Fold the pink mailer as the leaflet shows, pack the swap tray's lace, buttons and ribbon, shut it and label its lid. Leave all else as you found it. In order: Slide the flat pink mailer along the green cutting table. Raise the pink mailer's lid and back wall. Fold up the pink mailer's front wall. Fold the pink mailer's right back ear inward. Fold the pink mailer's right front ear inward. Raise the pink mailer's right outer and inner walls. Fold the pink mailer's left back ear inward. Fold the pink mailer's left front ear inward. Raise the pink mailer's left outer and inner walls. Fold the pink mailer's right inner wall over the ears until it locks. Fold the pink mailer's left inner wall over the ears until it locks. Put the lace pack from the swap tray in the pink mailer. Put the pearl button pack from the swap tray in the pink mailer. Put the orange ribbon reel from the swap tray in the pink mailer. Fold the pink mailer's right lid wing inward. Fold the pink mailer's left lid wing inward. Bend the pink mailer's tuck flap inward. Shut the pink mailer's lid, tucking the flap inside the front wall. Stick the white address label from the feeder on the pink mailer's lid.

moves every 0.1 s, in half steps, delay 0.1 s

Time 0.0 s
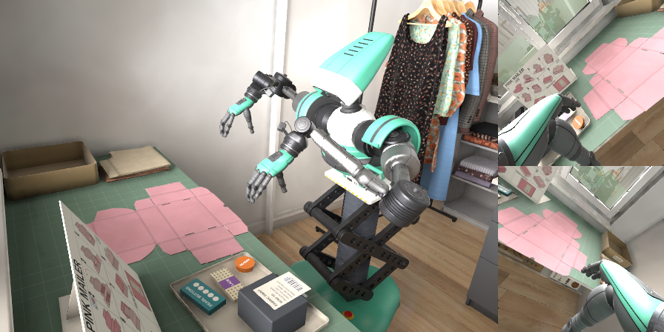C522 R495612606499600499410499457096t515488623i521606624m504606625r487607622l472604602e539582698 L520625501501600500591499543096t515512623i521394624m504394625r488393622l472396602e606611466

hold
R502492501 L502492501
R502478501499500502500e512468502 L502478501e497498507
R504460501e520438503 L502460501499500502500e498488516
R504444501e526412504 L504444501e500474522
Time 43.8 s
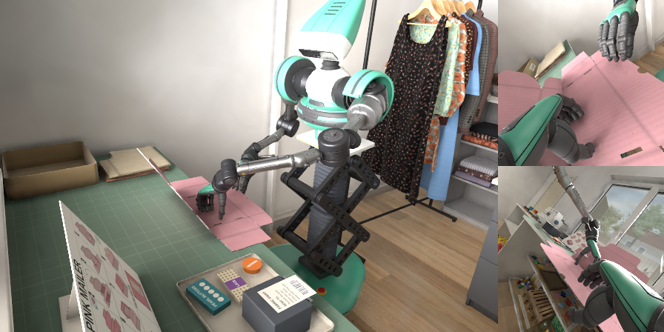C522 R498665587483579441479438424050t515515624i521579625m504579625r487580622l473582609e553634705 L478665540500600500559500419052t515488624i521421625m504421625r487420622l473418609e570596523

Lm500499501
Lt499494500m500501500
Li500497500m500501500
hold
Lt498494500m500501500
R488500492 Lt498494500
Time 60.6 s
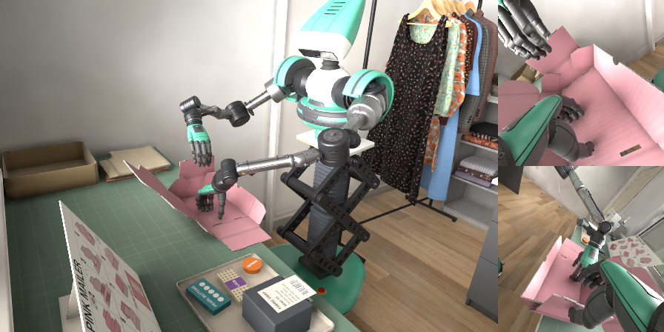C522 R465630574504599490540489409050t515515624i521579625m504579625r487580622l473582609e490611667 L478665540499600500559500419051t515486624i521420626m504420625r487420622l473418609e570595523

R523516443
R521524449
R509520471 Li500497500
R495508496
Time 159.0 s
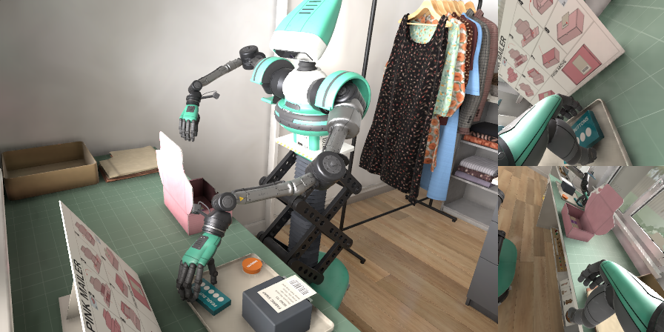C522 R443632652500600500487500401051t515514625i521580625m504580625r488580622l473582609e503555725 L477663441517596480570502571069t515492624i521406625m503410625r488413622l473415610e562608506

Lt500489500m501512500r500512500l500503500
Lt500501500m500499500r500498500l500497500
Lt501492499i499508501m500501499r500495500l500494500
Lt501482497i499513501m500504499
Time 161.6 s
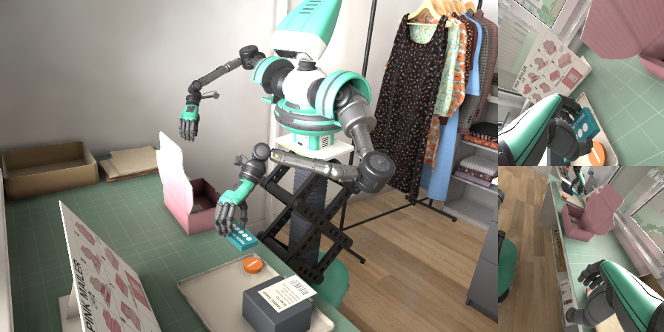C522 R443632651500600500487500401051t515514625i521580625m504580625r488580622l473582609e503555725 L497641483513597477585501553050t515481624i521415626m504417626r487421622l473419609e595606501

L446502601
L437502599
L437500599501500498500
L440500599
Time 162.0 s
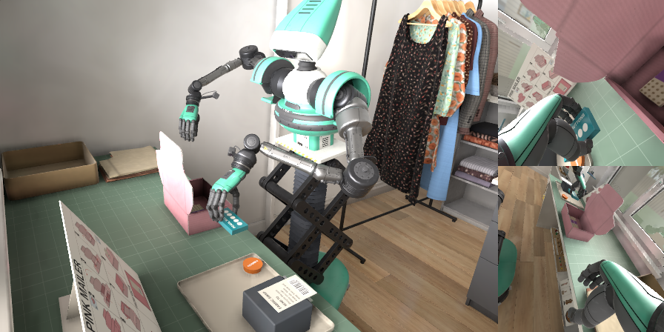C522 R443632651500600500488500401051t515514625i521580625m504580625r488580622l473582609e503555725 L489642500513597478585501553050t515481624i521415626m504417626r487421622l473419609e584613505

L440500599e414522537
L440500599e414516540
L438500597
L438500597
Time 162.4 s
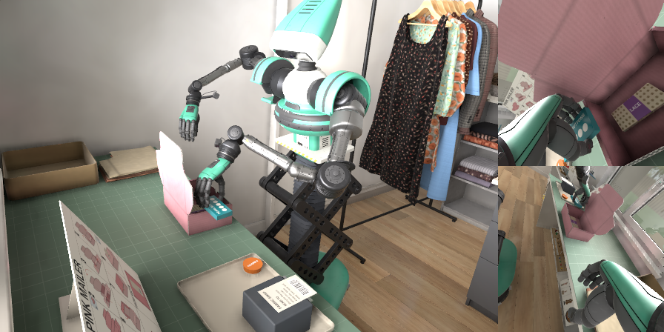C522 R443632651500600500487500401051t515514625i521580625m504580625r488580622l473582609e504555725 L475642522514597478585500553050t515481624i521415626m504417626r487421622l473419609e562618515

L441512594
L443530588
L457556566
L477580533
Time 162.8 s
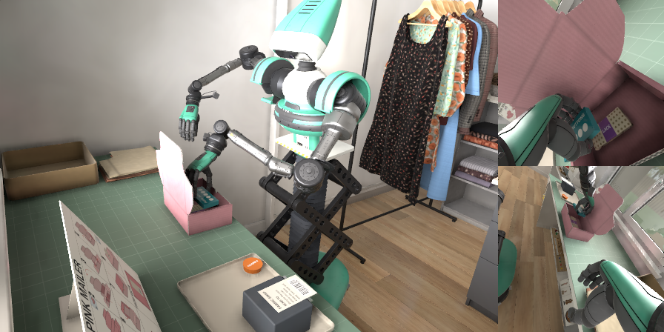C522 R443632651500600500487500401051t515514625i521580625m504580625r488580622l473582609e504555725 L463646541514597478585500553050t515481624i521415626m504417626r487421622l473419609e550620526

L494584508e512516510
L501566498
L503538497
L501518498
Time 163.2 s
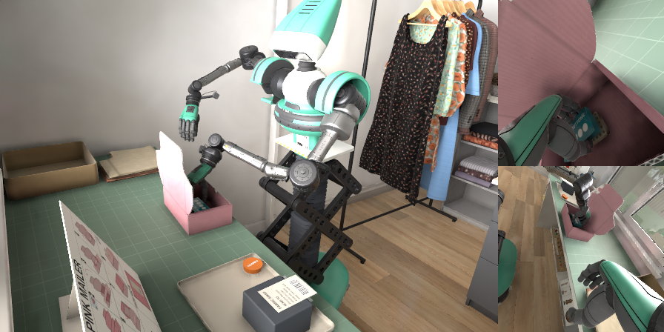C522 R443632651500600500488500401051t515514625i521580625m504580625r488580622l473582609e504555725 L461660543514597478585500553050t515481624i521416626m504417626r487421621l473419609e552623528

hold
hold
hold
L498500499500500500500
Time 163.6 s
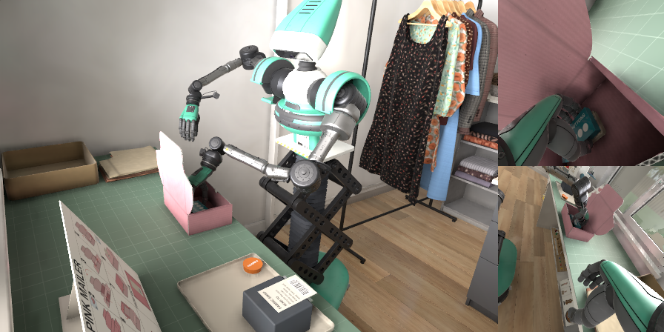C522 R443632651500600500487500401051t515514625i521580625m504580625r488580622l473582609e504555725 L461661543513596477585501553050t515481624i521416626m504417626r487421621l473419609e552623528

hold
hold
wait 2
L500500500500500500500
hold
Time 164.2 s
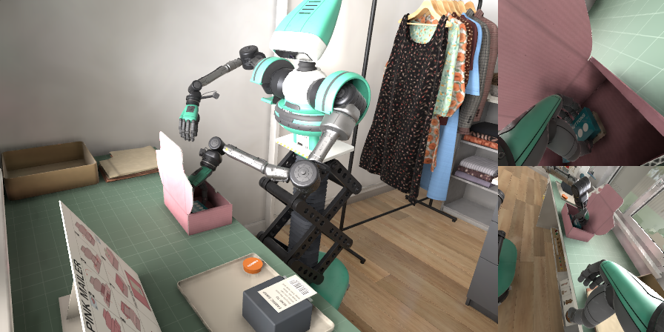C522 R443632651500600500488500401051t515514625i521580625m504580625r488580622l473582609e504555725 L461661543513596477585501553050t515481624i521416626m504417626r487422621l473419609e551623528

hold
hold
Lt500481496i500506500m500512497r501501500
Lt500493499i500502500m500505499
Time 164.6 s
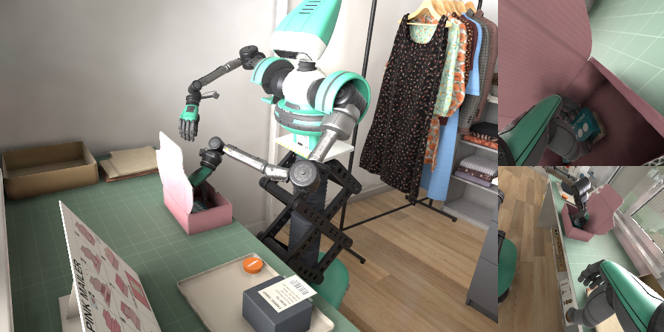C522 R443632651500600500487500401051t515514625i521580625m504580625r488580622l473582609e504555725 L461661543513596476585501553050t515481624i521416626m504417626r487422621l473419609e551623528

Lt500501500i500499500m500499500r500499500
Li500499500m500499500r500498500l500498500
Lt500501500i500498500m500498500r500497500l500497500
Lt500502500i500498500m500498500r500497500l500497500
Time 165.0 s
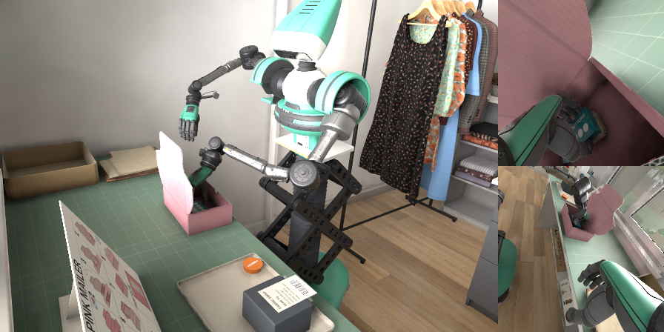C522 R443632651500600500487500401051t515514625i521580625m504580625r488580622l473582609e504555725 L461661543513596477585501553054t516484624i521414626m504415626r487420621l473417610e551623528

Lt500506500i500495500m500495500r500493500l500495500
Lt499511500i500494500m500495500r500492500
Lt499509500i500497500m500498500l501498500
Li500501500m500501499l500498500
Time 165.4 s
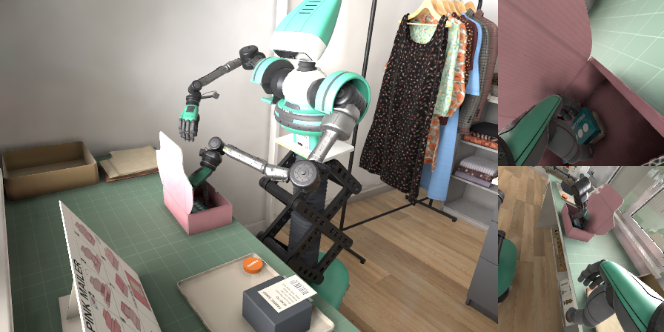C522 R443632651500600500487500401051t515514625i521580625m504580625r488580622l473582609e504555725 L461661543513596477585501553069t515493624i521408626m504410626r487412621l473412609e551623528

Li500503500l500497499
Li500503500
hold
hold
L506456500504500498500t500504500i500497500m500496500r500496500l499495498
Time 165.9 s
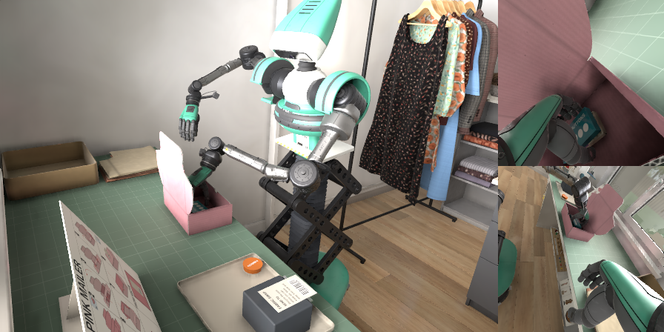C522 R443632651500600500487500401051t515514625i521580625m504580625r488580622l473582609e504555725 L461661543513596477585501553068t515495624i521411626m504412625r487411621l473411609e551623528

L514416493505502497500
L528400474
L546422449501500498500
L555454423
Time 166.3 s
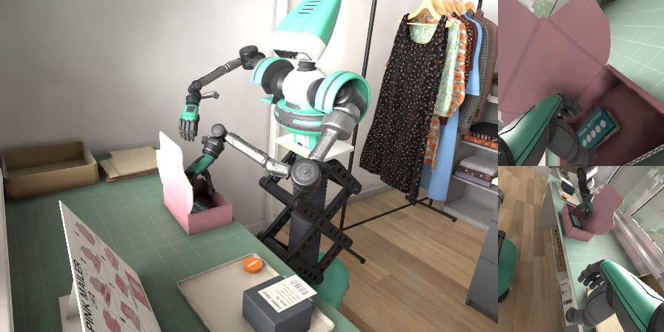C522 R443632651500600500487500401051t515514625i521580625m504580625r488580622l473582609e504555725 L466645538514597479585499552075t515498624i521408626m504408625r487408621l473410609e553620523

L562482406e572488440
L563498398e583486439
L564498397500500500500
L563500398
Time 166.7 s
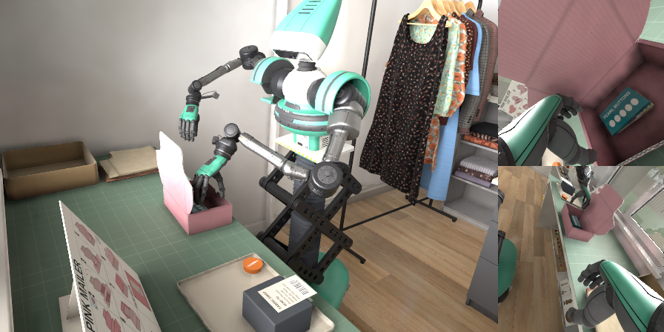C522 R443632651500600500488500401051t515514625i521580625m504580625r488580622l473582609e504555725 L478642519514597479585499552075t515498624i521408626m504408625r487408621l473410609e569618512

L563498398
L563500398
L563498398
L563500398e584454469
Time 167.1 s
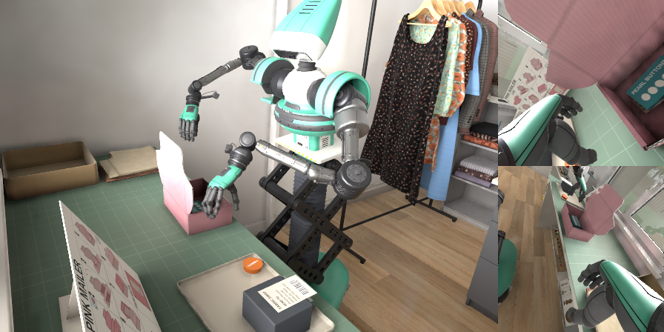C522 R443632651500600500487500401051t515514625i521580625m504580625r488580622l473582609e504555725 L491642499514597479585499552075t515498624i521408626m504408625r487408621l473410609e586613504

L560498401500502500500
L551500415503508500500
L541500433507518501500
L532498453509528502500
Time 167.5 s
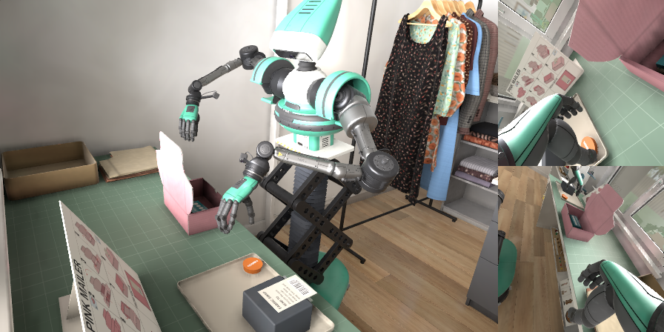C522 R443632651500600500487500401051t515514625i521580625m504580625r488580622l473582609e504555725 L501643482513597481588498547075t515498624i521408626m504408625r487408621l473410609e601603500

L524496465512534502500
L520498473513538503500
L519498471513538503500
L519498471513538503500
